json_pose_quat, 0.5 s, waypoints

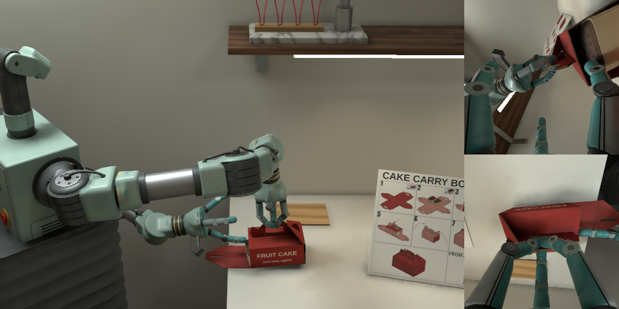R 591 -283 124, 9 -7 -99, -29 95 -10, 0, tips 0 -7 146, 6 1 145, -9 5 147. L 513 -208 138, 74 -65 20, 16 -13 -98, 142, tips 0 82 146, 71 -41 147, -71 -41 147. Base. Camera -366 -1282 1102, 55 68 -48, 78 -63 0
{"right": {"position": [0.591, -0.283, 0.124], "rotation": [0.038, -0.146, 0.988, -0.043], "gripper": 0.000, "thumb": [0.000, -0.007, 0.146], "index": [0.006, 0.001, 0.145], "middle": [-0.009, 0.005, 0.147]}, "left": {"position": [0.513, -0.208, 0.138], "rotation": [0.321, -0.259, 0.575, -0.707], "gripper": 0.142, "thumb": [0.000, 0.082, 0.146], "index": [0.071, -0.041, 0.147], "middle": [-0.071, -0.041, 0.147]}, "base": [0.000, 0.000, 0.000]}

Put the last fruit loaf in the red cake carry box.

{"right": {"position": [0.591, -0.283, 0.125], "gripper": 0.012, "thumb": [0.000, 0.009, 0.137], "index": [-0.013, -0.008, 0.131], "middle": [0.014, -0.009, 0.130]}, "left": {"position": [0.530, -0.221, 0.140], "rotation": [0.323, -0.256, 0.571, -0.710], "middle": [-0.070, -0.041, 0.147]}}
